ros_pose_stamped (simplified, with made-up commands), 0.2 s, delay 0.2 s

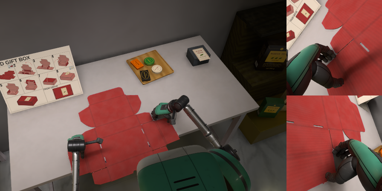R 512 -316 19, -2 -14 -99, 82 57 -10, 56, tips 14 12 124, 20 84 126, 4 82 125, -12 82 122, -28 84 110. L 607 133 19, -7 12 -99, -94 32 10, 64, tips 15 -8 125, 21 -87 125, 4 -86 125, -12 -86 122, -28 -89 109. Base. Camera -18 216 1174, 50 -37 -78, -59 -81 1
right_pose: {position: {x: 0.5122, y: -0.3155, z: 0.0190}, orientation: {x: 0.461, y: 0.885, z: -0.066, w: 0.021}}
right_gripper: {position: 0.0561}
right_thumb: {thumb_x: 0.0145, thumb_y: 0.0118, thumb_z: 0.1242}
right_index: {index_x: 0.0204, index_y: 0.0836, index_z: 0.1257}
right_middle: {middle_x: 0.0041, middle_y: 0.0822, middle_z: 0.1254}
right_ring: {ring_x: -0.0124, ring_y: 0.0824, ring_z: 0.1217}
right_little: {little_x: -0.0275, little_y: 0.0841, little_z: 0.1096}
left_pose: {position: {x: 0.6074, y: 0.1332, z: 0.0192}, orientation: {x: -0.579, y: 0.812, z: 0.069, w: 0.007}}
left_gripper: {position: 0.0636}
left_thumb: {thumb_x: 0.0146, thumb_y: -0.0079, thumb_z: 0.1248}
left_index: {index_x: 0.0209, index_y: -0.0865, index_z: 0.1252}
left_middle: {middle_x: 0.0041, middle_y: -0.0864, middle_z: 0.1253}
left_ring: {ring_x: -0.0124, ring_y: -0.0863, ring_z: 0.1216}
left_little: {little_x: -0.0280, little_y: -0.0885, little_z: 0.1095}
base: {forward: 0.0000, left: 0.0000, turn_left: 0.000}

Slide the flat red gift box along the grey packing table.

right_pose: {position: {x: 0.5115, y: -0.3163, z: 0.0269}, orientation: {x: 0.457, y: 0.886, z: -0.075, w: 0.012}}
right_gripper: {position: 0.0545}
right_thumb: {thumb_x: 0.0146, thumb_y: 0.0116, thumb_z: 0.1242}
right_index: {index_x: 0.0226, index_y: 0.0794, index_z: 0.1256}
right_middle: {middle_x: 0.0040, middle_y: 0.0825, middle_z: 0.1253}
right_ring: {ring_x: -0.0124, ring_y: 0.0825, ring_z: 0.1217}
right_little: {little_x: -0.0274, little_y: 0.0848, little_z: 0.1092}
left_pose: {position: {x: 0.6076, y: 0.1298, z: 0.0373}, orientation: {x: -0.575, y: 0.815, z: 0.073, w: 0.002}}
left_gripper: {position: 0.0625}
left_thumb: {thumb_x: 0.0147, thumb_y: -0.0077, thumb_z: 0.1248}
left_index: {index_x: 0.0216, index_y: -0.0844, index_z: 0.1254}
left_middle: {middle_x: 0.0041, middle_y: -0.0858, middle_z: 0.1253}
left_ring: {ring_x: -0.0125, ring_y: -0.0861, ring_z: 0.1216}
left_little: {little_x: -0.0279, little_y: -0.0885, little_z: 0.1097}
base: {forward: -0.0001, left: -0.0002, turn_left: 0.000}
